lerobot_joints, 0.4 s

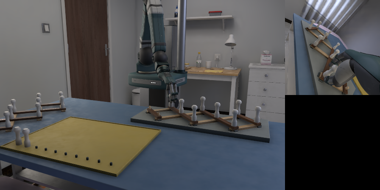R joints -47 13 146 -25 0, 336 315 849, 11 11 -99, 68 72 15, 33, tips 15 23 124, 24 70 125, 6 71 125. Torso joints 549. Base. Camera 1348 836 1127, -81 -55 -22, -56 83 -1
{"j1.pos": -46.7, "j2.pos": 12.9, "j3.pos": 146.0, "j4.pos": -24.7, "j5.pos": 0.0, "grip.pos": 34, "thumb_x.pos": 15.2, "thumb_y.pos": 22.5, "thumb_z.pos": 124.2, "index_x.pos": 23.7, "index_y.pos": 70.4, "index_z.pos": 125.4, "middle_x.pos": 6.4, "middle_y.pos": 70.6, "middle_z.pos": 125.2, "t1.pos": 549.1, "forward.pos": 0.0, "left.pos": 0.0, "turn_left.pos": 0.0}

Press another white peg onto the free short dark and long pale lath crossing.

{"j1.pos": -45.5, "j2.pos": 5.9, "j3.pos": 143.1, "j4.pos": -15.4, "j5.pos": -0.3, "grip.pos": 35, "thumb_x.pos": 15.5, "thumb_y.pos": 22.7, "thumb_z.pos": 124.3, "index_x.pos": 24.0, "index_y.pos": 70.7, "index_z.pos": 125.3, "middle_x.pos": 6.4, "middle_y.pos": 70.7, "middle_z.pos": 125.2, "t1.pos": 549.1, "forward.pos": 0.1, "left.pos": 0.0, "turn_left.pos": 0.0}
